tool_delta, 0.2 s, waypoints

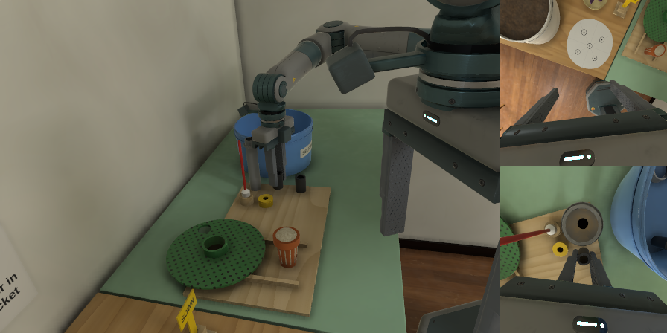R 23 517 873, 0 100 0, 62 0 78, 29. L 144 258 250, 0 100 0, -20 0 98, 128. Base. Camera 574, -5 47 88, 99 10 0

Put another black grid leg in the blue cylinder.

R506510436500500511471 L500500500500500500500 B500500500
